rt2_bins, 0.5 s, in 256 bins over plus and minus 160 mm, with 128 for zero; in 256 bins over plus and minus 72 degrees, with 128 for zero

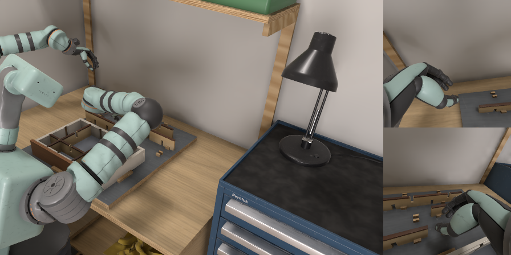R 606 43 128, 35 41 -84, 76 -65 0, 22, tips 13 22 104, 17 57 105, 4 56 105. L 703 302 234, 21 -51 -84, -93 -38 0, 22, tips 13 -22 105, 18 -57 105, 3 -57 105. Base. Camera -238 -817 839, 72 46 -52, 58 -81 8

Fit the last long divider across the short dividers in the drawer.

0 177 133 128 127 129 164 185 128 128 128 128 128 128 128 128 128 128 128 128 128 128 128 185 128 128 128 128 128 128 128 128 128 128 128 128
